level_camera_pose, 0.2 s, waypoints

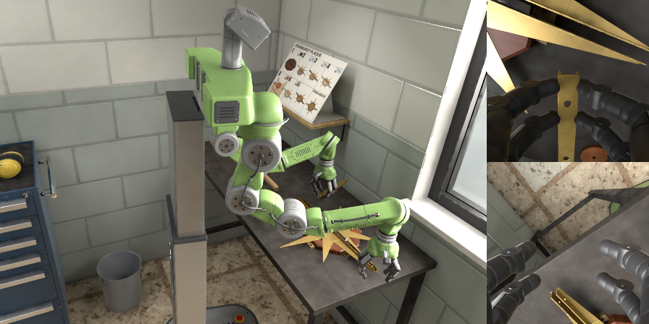R 482 944 991, 0 100 0, -99 -1 16, 58, tips 19 -37 147, 18 37 147, -18 37 146, -18 -37 146. L 395 958 1488, 6 100 2, -71 3 70, 14, tips 18 15 145, 18 -15 146, -18 -15 146, -18 15 146. Base. Camera 1864, 2 48 88, 100 -5 0
R620736498500600500401499516058t500500500i500500500m500500500r500500500 L599739622506600502429503570014t500500500i500500500m500500500r500500500 B500500500

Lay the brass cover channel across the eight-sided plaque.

L598739619506600501449502586000t500487495i500520492m500521490r500479491
